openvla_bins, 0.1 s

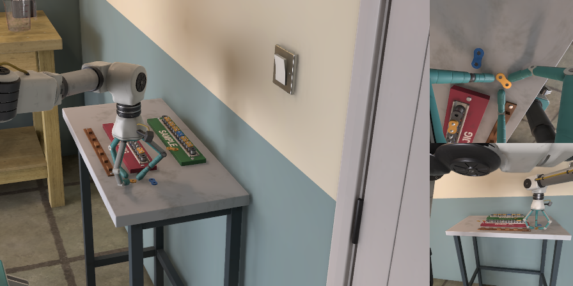R -216 114 1651, -3 91 41, -98 6 -21, 28, tips 0 -20 167, 18 10 167, -18 11 168. Base. Camera 756, 3 -91 -40

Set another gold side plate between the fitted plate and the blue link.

128 128 128 128 128 128 41 128 128 128 128 128 128 129 128 127 128 128 128
